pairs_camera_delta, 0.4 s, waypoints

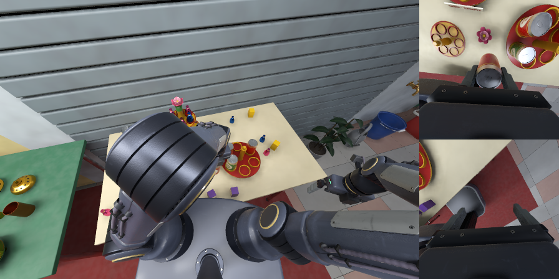R 439 208 551, 0 56 83, 95 27 -18, 110. L 22 110 654, -1 55 83, 96 -24 17, 52. Base. Head 0 56. Camera 794, 0 -56 -83

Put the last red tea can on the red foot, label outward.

R: position x=+0 y=+0 z=+0 | L: position x=+120 y=+15 z=+12 rotation rx=-0.2 ry=-8.9 rz=-13.4 grip=-5 | base forward=+0 left=+0 turn_left=+0.0 | head pan=-0.1 tilt=+0.0
